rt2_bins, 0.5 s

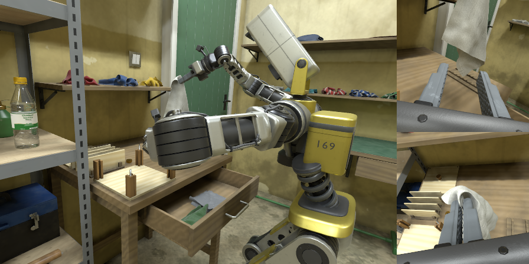R 534 12 1182, 82 22 -53, 25 -97 0, 4. L 441 188 999, 56 -83 2, -83 -56 0, 40. Base. Camera -130 791 1182, 57 -79 -22, -80 -59 6

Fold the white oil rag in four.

0 122 128 128 128 128 156 239 128 127 130 133 130 115 162 128 128 128
